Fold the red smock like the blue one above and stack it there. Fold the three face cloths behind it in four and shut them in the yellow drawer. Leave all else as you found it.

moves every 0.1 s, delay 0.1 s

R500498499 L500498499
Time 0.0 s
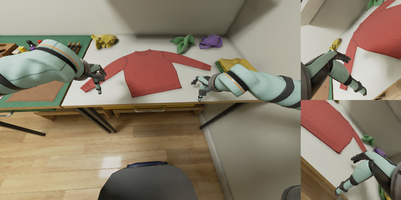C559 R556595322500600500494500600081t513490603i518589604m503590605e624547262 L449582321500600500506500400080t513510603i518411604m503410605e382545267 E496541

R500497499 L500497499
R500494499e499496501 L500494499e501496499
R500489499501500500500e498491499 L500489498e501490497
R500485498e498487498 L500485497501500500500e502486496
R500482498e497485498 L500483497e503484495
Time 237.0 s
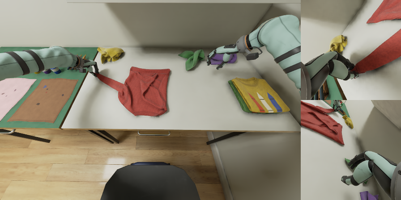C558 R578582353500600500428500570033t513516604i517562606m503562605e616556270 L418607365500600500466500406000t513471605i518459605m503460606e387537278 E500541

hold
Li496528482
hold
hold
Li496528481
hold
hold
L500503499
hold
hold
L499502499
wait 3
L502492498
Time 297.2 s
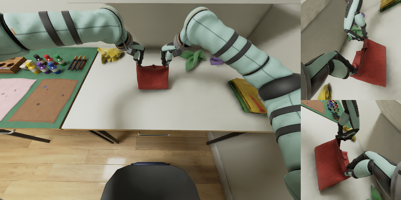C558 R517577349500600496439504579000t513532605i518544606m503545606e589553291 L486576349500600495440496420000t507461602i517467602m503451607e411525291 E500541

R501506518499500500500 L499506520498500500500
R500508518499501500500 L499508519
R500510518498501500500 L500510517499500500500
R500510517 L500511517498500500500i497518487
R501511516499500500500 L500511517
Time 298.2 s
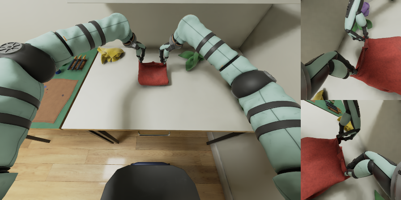C558 R517589369500599488439510579000t513532605i518544606m503545606e572556296 L487589370500599487439490421000t507460602i517468601m503450607e428539298 E500541

R501514510 L500515511
R501513509500500500500 L500514510500500500500
R501512508 L499512509
R500510506500501500500 L499509505500500500500
R500504502 L500505501
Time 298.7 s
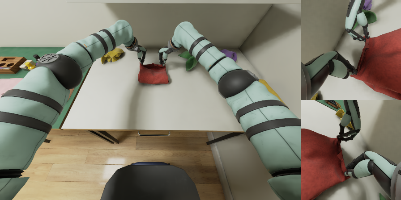C558 R518599376500599486439511579000t513532605i518544606m503545606e561556297 L487598378500599485440488421000t508460602i517468601m503450607e444547299 E500541

R500499499500500499500
R500498497 L499498496
hold
hold
hold
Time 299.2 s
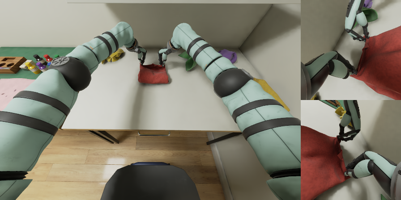C558 R517599377500599485439512579000t513532605i518544606m503545606e560556298 L487599379500599485440488421000t508460602i517468601m503450607e445548299 E500541

Rt506542473i497472484m501484491 Lt511468478i498516488m502519490
R501498497t503526487i498486492m501494495 Lt508483490i500501498m501509494
Rt501500497i500506498m500509498 Lt506508501i502482504m501496498
Rt500486499i499518500m500514499 Lt505523503i502469505m502490498
Rt499483499i496519499m499515499 Lt507526503i501469505m501490498
Rt499483500i497516499 Lt508527502i500472502
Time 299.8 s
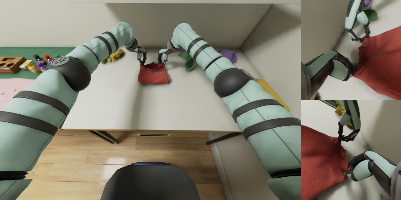C558 R518600377501599485440512579014t514527604i519553605m504555605e560556298 L487599379500599485440488421009t510470603i518451604m503444605e445548299 E500541

Rt499493500i499505500m500504500 Lt502510500i499491500m500497500
R500498497t500499500 Lt500501500i500499500
Ri500498501 Li500504500
Ri500498500 Lt499497500
hold
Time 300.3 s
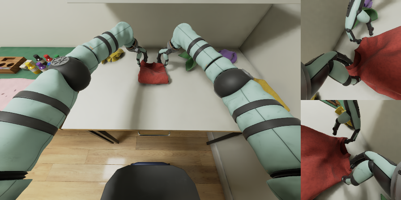C558 R518600377501599485440512579031t513517604i517561605m504561605e560556298 L487599379500599485440488421032t513483604i518438605m503439605e445548299 E500541

Lt499499500
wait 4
R501498496
R501497495
hold
R500498497
hold
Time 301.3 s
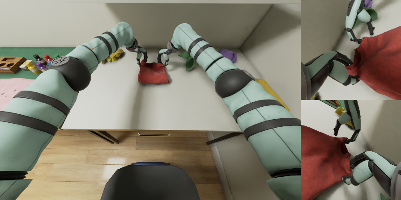C558 R518599376501599485439512579031t513517604i517561605m504561605e561556297 L487599379500599485440488421031t513483604i518438605m503439605e445548299 E500541

hold
R500497501503500500500 L500497499503500500500
R500497505507500500500 L500497503506500500500
R500497507510500501500 L499496506509500500500
R500497509512500501500 L499496507512500500500
R501496510513500500500 L498496507513500500500
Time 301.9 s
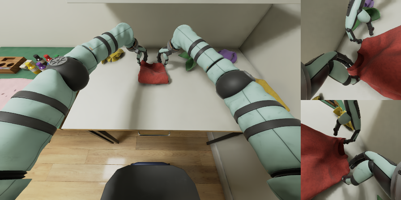C558 R518599379500600494439504579031t513517604i517561605m504561605e563558297 L487599382500600493440495420031t513483604i518438605m503439605e443548299 E500541

R501495509513500500500 L498495507514500500500e488498501
R502494508514500500500 L498494508514500500500
R504493507514500500500 L497493507513500500500
R505491505511499501500 L495491504511501500500
R507489503508498500500 L493489501509502500500
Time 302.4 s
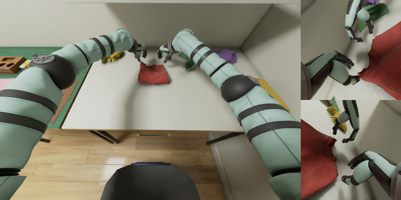C558 R519597386500598520439485578031t513517604i517561605m504561605e569561296 L486597388500598519440515422031t513483604i518439605m503439605e434546299 E500541

R508486499504497499500 L491486498505503501500
R510483497501496499500 L490483495501504501500
R511482494499496499500 L489482492499504501500
R513482492498496499500 L489483490498504501500
R512484489498494499500 L490485488497506501500
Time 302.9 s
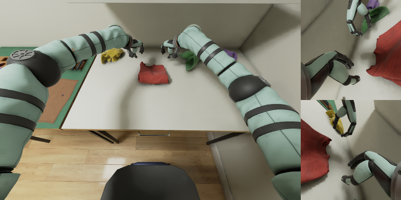C558 R524590387500597526435480573031t513517604i517561605m504561605e574560295 L481589388500596526435520427031t513483604i518439605m503439605e426542298 E500541

R512488487497492499500 L491488486496508501500
R511492485495490499500 L491492483495510501500
R511494483494489499500 L492494481494511501500
R510495482493489498500 L493495480493512501500
R510496481493489498500 L493497479493512502500
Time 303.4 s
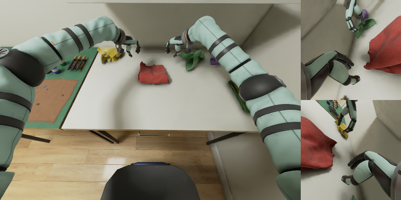C558 R530584380498598519423486563031t513517604i517561605m504561605e581558293 L476584380501598519424513437031t513483604i518439605m503439605e418541296 E500541

R510497480493488499500 L493498479493511502500
R510498480493488499500 L494498480493511501500
R510498481493489498500 L494497480493512501500e500500500
R509498483493489498500 L494498481493511502500
R508498485494491499500 L495498484495509501500
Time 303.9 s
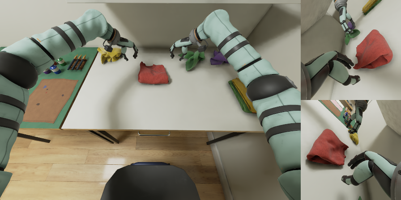C558 R536584370499600507411496546031t513517604i517561605m504561605e585557292 L473584370501600506411504455031t513483604i518439605m503439605e414541295 E500541

R506498487496494499500 L496499487496506501500
R504498492498496499500 L497498491497503501500
hold
hold
hold
